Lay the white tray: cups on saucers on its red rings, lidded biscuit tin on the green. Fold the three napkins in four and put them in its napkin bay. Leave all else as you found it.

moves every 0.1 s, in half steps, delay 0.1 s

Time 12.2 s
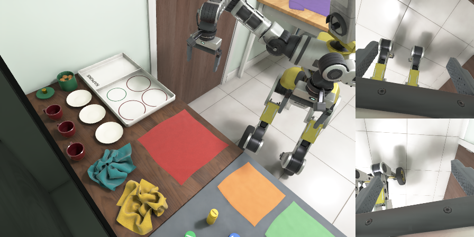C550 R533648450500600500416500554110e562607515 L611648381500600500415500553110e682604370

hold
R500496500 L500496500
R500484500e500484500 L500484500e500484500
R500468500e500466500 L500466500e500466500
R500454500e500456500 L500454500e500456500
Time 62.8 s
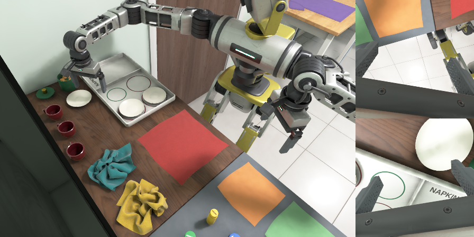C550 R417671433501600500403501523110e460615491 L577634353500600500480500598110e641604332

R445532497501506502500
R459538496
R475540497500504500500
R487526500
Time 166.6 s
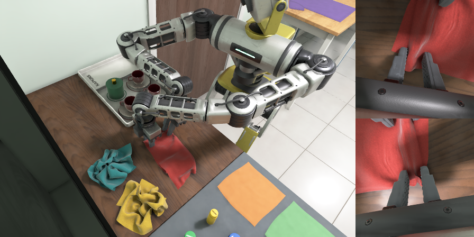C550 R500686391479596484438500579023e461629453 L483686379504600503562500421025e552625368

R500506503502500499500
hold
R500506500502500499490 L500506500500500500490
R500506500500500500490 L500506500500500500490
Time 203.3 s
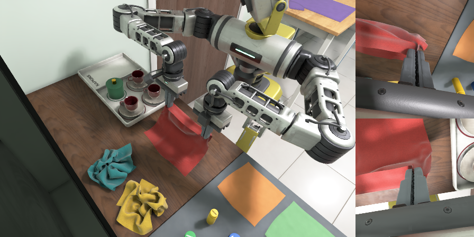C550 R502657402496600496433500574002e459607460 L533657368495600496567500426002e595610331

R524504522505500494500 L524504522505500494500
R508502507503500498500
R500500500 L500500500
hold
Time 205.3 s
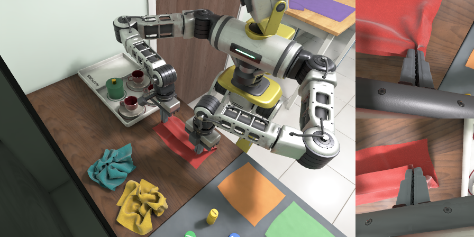C550 R497675397500600500433500574002e458616458 L527675363501600500567499426002e592619332

R491532492 L491532492
R492532493 L495534494
R495526496 L495526496
R498512497 L497512500
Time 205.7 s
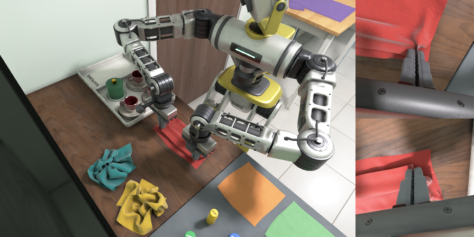C550 R495682395500600500433500574002e459619457 L526682361500600500567499426002e591622332

L500502500
R501500502
hold
hold
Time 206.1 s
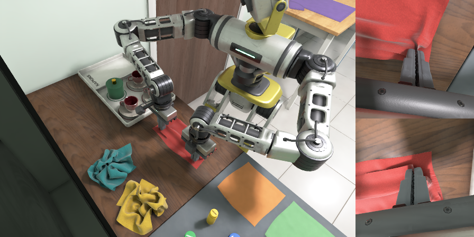C550 R495683395500600500433500574002e459619457 L525683361500600500567499426002e591623333

hold
R496502495 L498504497
R492506493 L494508495
R491508492 L492508493
R492508493 L494508495
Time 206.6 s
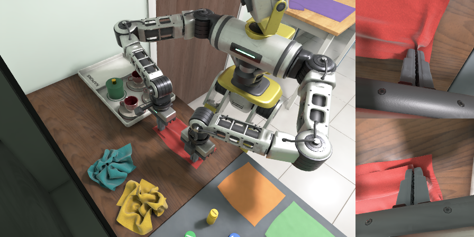C550 R494684394500600500433500574002e459620457 L525684360500600500567500426002e591623333

R495512496 L496512498
R497514500500500500510 L499514498500500500507
R497508502500500500507 L502508496
R494504505500500500505 L505502494500500500509
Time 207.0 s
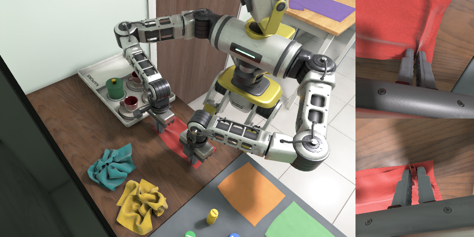C550 R493686393500600500433500574012e459621457 L524686360500600500567499426008e590624333

R493502508 L507502492
R495502506500500500508 L507502492500500500508
R495502506 L508502494
R493502508500500500508 L508502494500500500508
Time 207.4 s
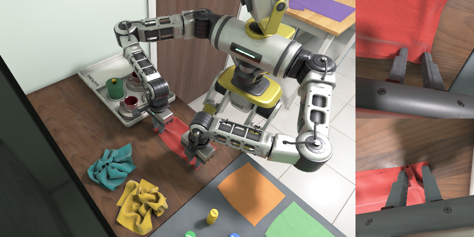C550 R491686395500600499433500574023e459621458 L525686358500600500567500426024e592624333

R493502508 L507502492
R495500506 L505498494
R496488505 L504486495
R498472504 L500472497
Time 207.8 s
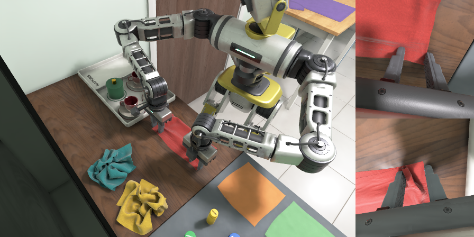C550 R490686396500600499433500574031e458621460 L527686357500600500567500426032e594624332

R500464500 L500466500
R499466498 L500468500
R500480500 L500480500
hold
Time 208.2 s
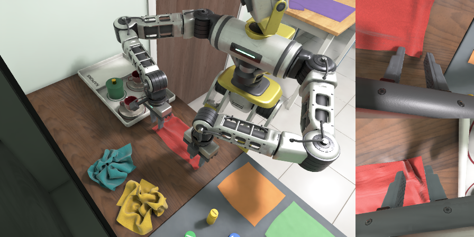C550 R490679396500600499433500574031e458618461 L527679357500600499567500426032e594621331

hold
hold
R524498505498500501503 L497500502500500500503
R550494510496500505506e502492483 L496500505500500500505
R566494510493500508500 L495500506
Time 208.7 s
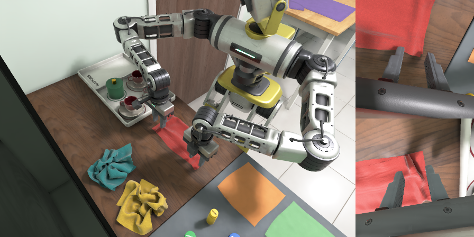C550 R494679397499600499433500574037e458618461 L526679357500600500567500426037e594621331

R571496504493500508500 L495502506500500500503
R575498493493500508500 L495502506
R579498482493500508505 L496502505500500500503
R579500472493500508500 L495500504
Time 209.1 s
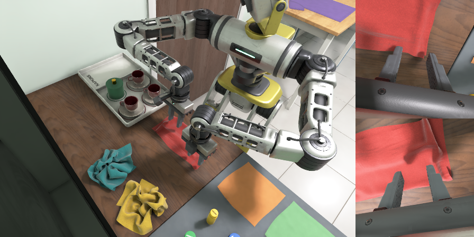C550 R509678397493600493433500574042e460617452 L525679358500600500567499426043e592621332

R575502463493500508500e538502411 L495500504
R572504455493500508500e546498409 L496500505
R567506449493500508505 L496502505500500500505e496494501
R558506448493500508500 L495500506
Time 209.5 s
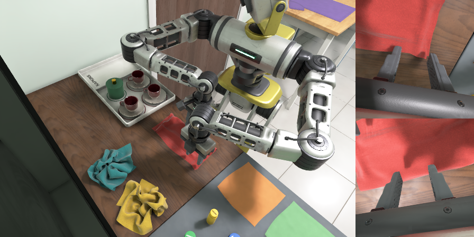C550 R526678389487598488433500574047e469618432 L524680359500600500567500426048e591622332

R551506445492500506503 L495498506
R545508448494498505500 L496504505
R538506454494498505500 L495502504
R522504473495500504500
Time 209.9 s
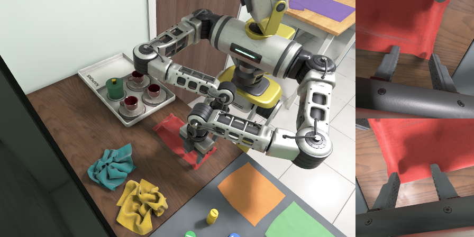C550 R537680377482597484433500574050e481619418 L523680360500600500567499426048e590621333

L500500503500500500503
R500500500500500500500
hold
hold
hold
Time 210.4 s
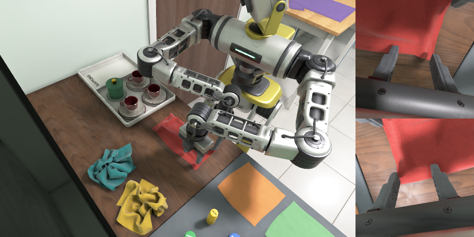C550 R539680375481597482433500574050e484619415 L523680361500600500567499426051e589621333

R498508501 L500510500
R498516501 L500520500
R498520501 L500524500501500502500
R498518501 L500522500
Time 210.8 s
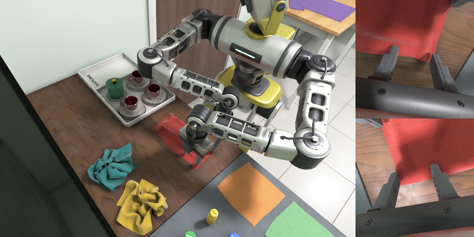C550 R539682375481597483433500574050e484620415 L523682361500600500567500426051e589622333

R500514500 L500518500
R500512500 L499514498
R500510500 L499510498
R500510500 L500508500
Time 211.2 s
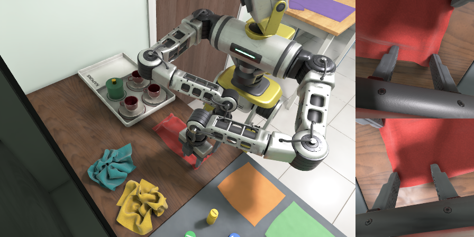C550 R539685375481597482433500574050e484622415 L523686361500600500567500426051e590624333

L500506500500500500497
L500506500502500499509
hold
hold
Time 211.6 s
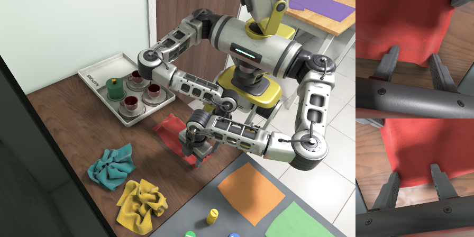C550 R539686375481596482433501574050e484622415 L523686361500600500567500426050e590624333

L501506502500500500500
hold
hold
R497506502500500500490 L500504503500500500492
R496506505500500500490 L498504504502500499490
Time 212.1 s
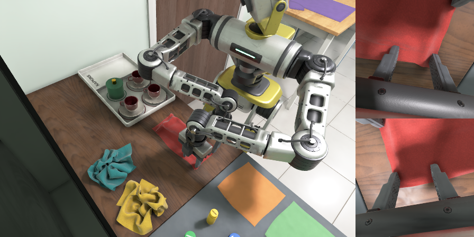C550 R539686375481596482433501574050e484623415 L523686361500600500567500426050e589624333

R495506506503500500490 L496506505502500499495
R495506506503500500490 L495506506500500500490
R493506508501500502490 L495504506
R493506508501500502494 L495504506502500499495
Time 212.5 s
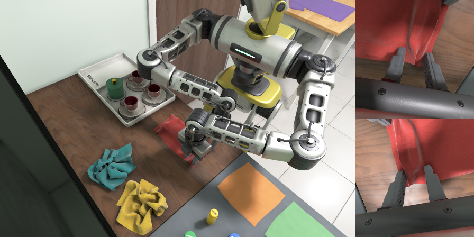C550 R538686376481596482433501574030e483623416 L522686362500600500567500426030e588625334

R493506508 L495506506
R493506508502500499493 L496506505500500500493
R493506508 L496504505
R493506508 L496504505
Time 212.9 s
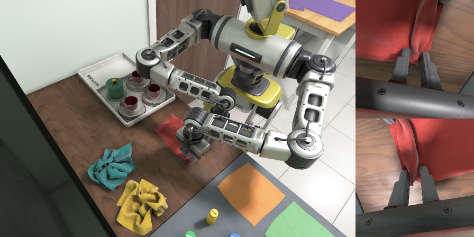C550 R537686377481596481433501574018e482622417 L521686363500600500567500426018e587625335

L496506505
hold
hold
L500504500503500500503
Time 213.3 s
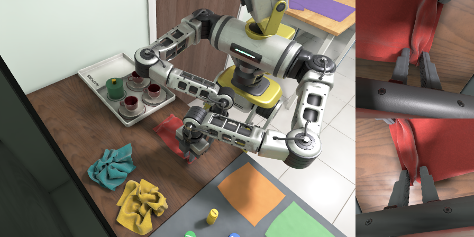C550 R536686378481596481433501574018e481623418 L520686364500600499567500426018e586625335

R498506501501500502503
L500506500500500500500
L500506500500500500497
R498506501503500500490 L502504499500500500490
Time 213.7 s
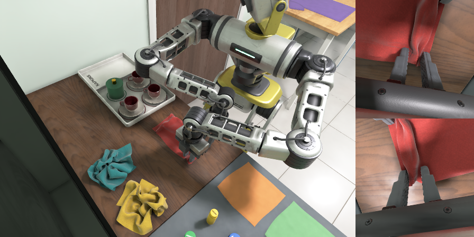C550 R536686378481596481433501574021e481622417 L520686364500600500567500426021e587625335

R497506502503500500490 L500506500
R495506504500500500490 L498506504
R495506506500500500497 L496506505502500499497
R493506508503500500494 L495506506502500499495
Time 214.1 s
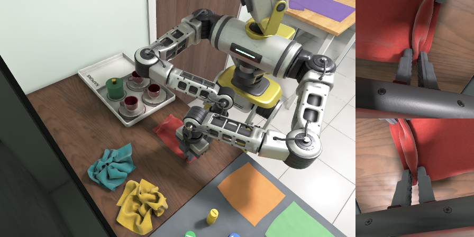C550 R536686378481596481433501574011e481622418 L520686364499600500567500426011e586625335

R493506508 L496504505
R495506506 L496506505
R495506506 L495506504500500500500
hold
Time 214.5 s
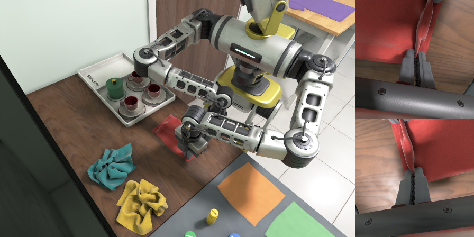C550 R535686379481596482433501574003e480622419 L519686365500600500567500426005e585625336

L500504500500500500490
hold
hold
R500496503 L500496500
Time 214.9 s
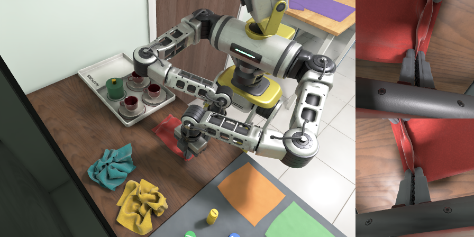C550 R535686379481596482433501574003e480622419 L519686365500600500567500426004e585625336

R498484504 L498482501
R497472502 L497472502
R498468504 L496468505
R496470505 L496470505
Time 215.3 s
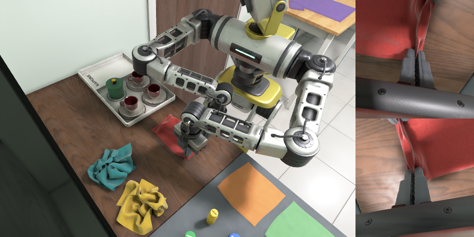C550 R534681380481597483433500574003e479621419 L519682365500600500567500426004e585624336

R494472505 L495472506
R492474509e489476509 L492474509
R491474512e490478510 L490474510e486480505
R494480509 L492480509
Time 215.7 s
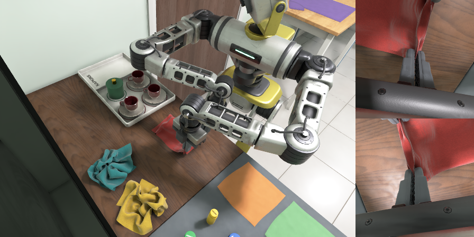C550 R533675382481597482433500574003e478617420 L517676367500600500567500426004e583621336

hold
hold
hold
R500496500 L500496500
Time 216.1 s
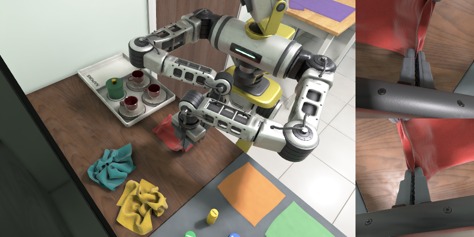C550 R532674382481597483433500574003e477615421 L517674368500600500567500426004e582618337

R500474500 L502472499
R502448499 L502448499
R503438498 L500438497
R502440496 L502440496
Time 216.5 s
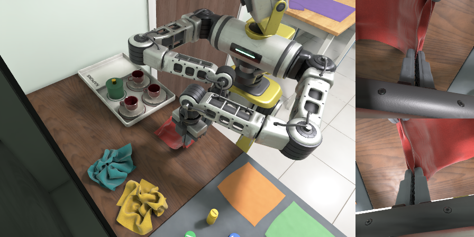C550 R532666382481597482433500574003e477612421 L517667368500600500567500426004e582616336

R504442495 L505442494
R507442492 L507442492
R512444486e514458492 L512442486
R518446481e521440491 L517444479
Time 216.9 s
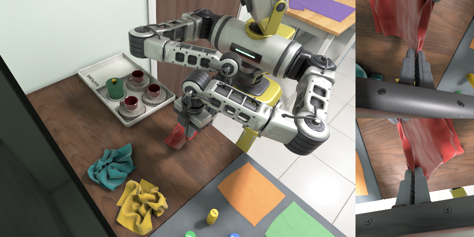C550 R534653381481597483433500574003e478605421 L518654366500600500567500426004e583610336

R523446475e529442488 L522448476
R525448471 L525450473e528470491
R527454469 L527454469e534458492
R528458468e536464485 L530458467e536460490
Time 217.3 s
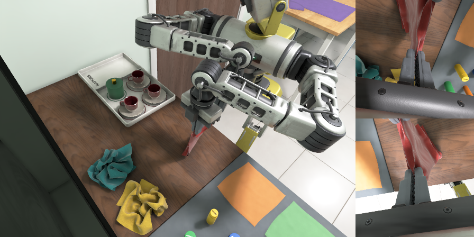C550 R539641375481597483433500574003e484594418 L523642361500600500567500426004e588603334

R532462466e542454486 L532462463e538474491
R533468464e542466486 L530468464e538478491
R520482477 L520482477e525482496
L507494492
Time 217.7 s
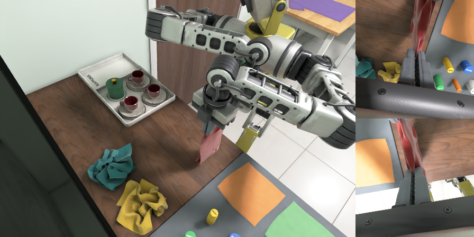C550 R546634368481597483433500574003e493586414 L530634353500600500567500426004e596596332

hold
R500500500
hold
hold
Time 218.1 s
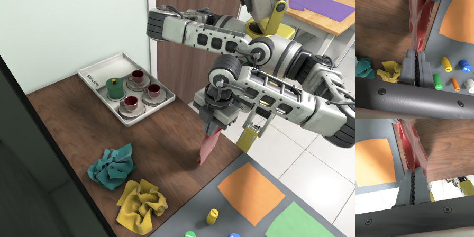C550 R546633368481597483433500574003e494586414 L530634353500600500567500426004e597595332

hold
hold
hold
hold
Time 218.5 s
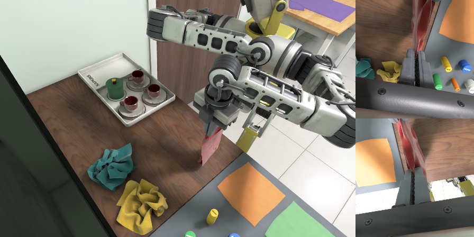C550 R546633368481597483433500574003e494586414 L530634353500600500567500426004e597595332

hold
R498504501 L498504501
R495520506 L494520505
R490538510 L490538510
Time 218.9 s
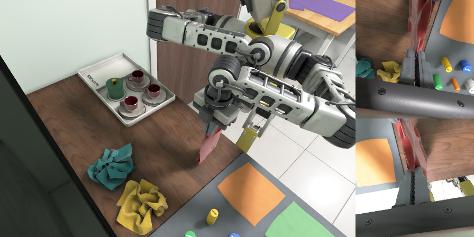C550 R545634368481597483433500574003e494586414 L530635353500600500567500426004e597595332

R487544515 L487544515
R483542518 L483542518
R481538522 L481538522
R480538523 L480538523
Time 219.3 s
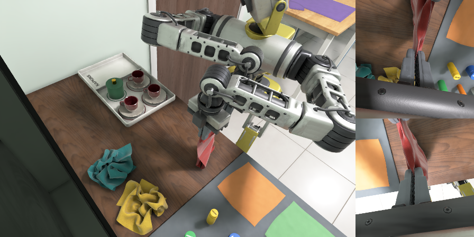C550 R542643371481597483433500574003e490590415 L527644357500600500567500426004e594600332

R478536524 L478536524
R478534527 L477534525
R476534528 L475534527
R476534528 L475532527e470508513
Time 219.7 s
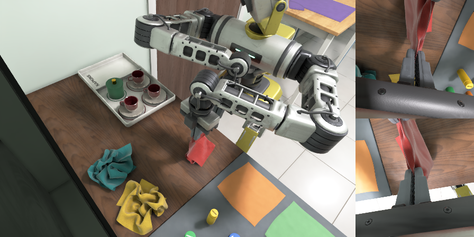C550 R537651377481597482433500574003e484594418 L522652362500600500567500426004e589603334

R475532527 L476532528e474508512
R475532527 L476532528e474514512
R476532528 L475532527e471514515
R476530528 L473530528
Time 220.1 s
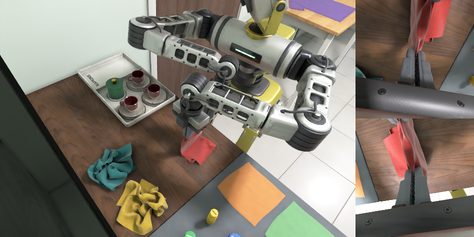C550 R532659383481597483433500574003e478598423 L516659368500600500567500426004e582606337

R475528529 L475530529
R473528531 L473528531
R472524532e476504534 L472524532
R472520532e478502534 L472520532
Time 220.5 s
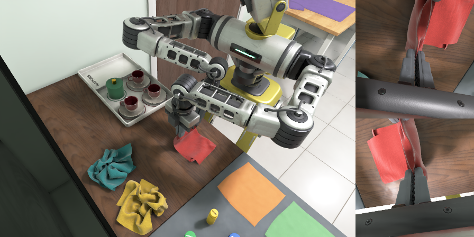C550 R526665389481597483433500574003e472602428 L510665375500600500567500426004e575609341

R472518532 L472518532
R473516533 L472514532
R481508522 L481508522
hold
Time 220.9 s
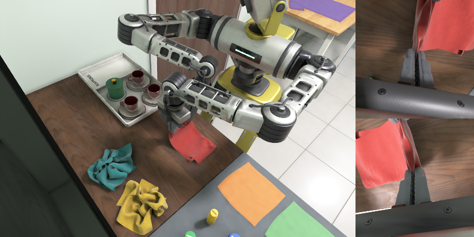C550 R520668396481597482433500574003e467603437 L504669382500600500567500426004e568612346

hold
hold
L500500500
R505502496 L505502496
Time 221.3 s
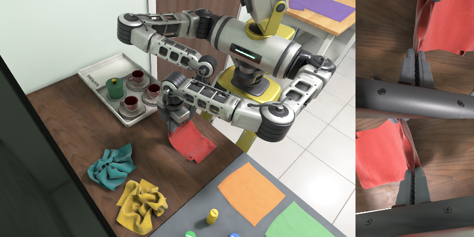C550 R519669396481597483433500574003e466604438 L504669382500600500567500426004e567612347

R516506488 L516508488
R524510482 L523510480
R527512479 L526512478
R525512481 L527512479
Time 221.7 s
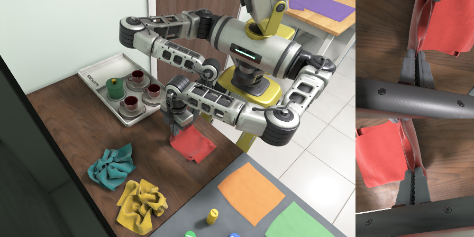C550 R523670394481597483433500574003e468604434 L508671379500600500567500426004e570613344

R525512481 L525512481e525496481
R524514479 L523512480e522500483
R524516482 L523514480e522506483
R521518484 L522520483
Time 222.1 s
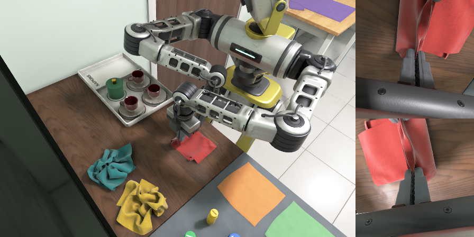C550 R529673389481597483433500574003e473606426 L513673375500600500567500426004e576613340

R519522483 L519522483
R515526483 L515524483
R513526485 L513528485
R511528489 L510530487
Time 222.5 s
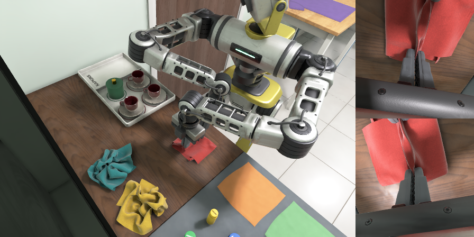C550 R533678386481597483433500574003e477609421 L517679371500600500567500426004e580616337

R508530491 L508530491
R505526494 L505524494
L503514498
R502502499 L502504499
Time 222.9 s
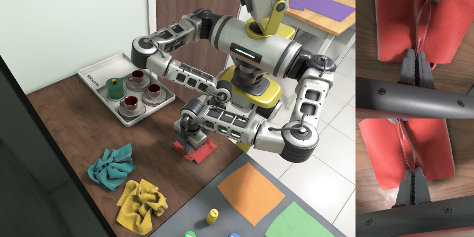C550 R534684384481597483433500574003e479613419 L519684369500600500567500426004e582619336

hold
hold
R500504500 L499502498
R500506500 L500506500
R500508500 L500508500
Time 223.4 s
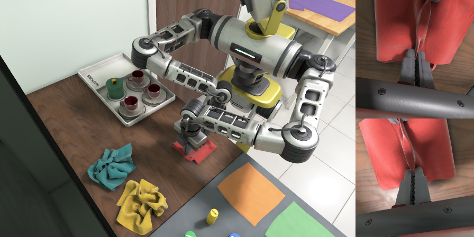C550 R534684384481597483433500574003e479614419 L519685369500600500567500426004e582619336

R500506500500500500506 L500506500500500500510
R503504498 L500504497500500500506
R505502494500500500509 L504502495500500500505
R507500492 L507500492
